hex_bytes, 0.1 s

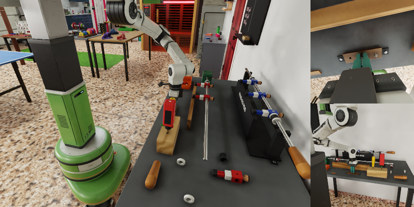R 110 521 853, 0 100 0, -26 0 -96, 8. Base. Camera 1366, 0 50 86, 100 0 0

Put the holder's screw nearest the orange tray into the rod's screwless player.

800800800800800800F24800800800
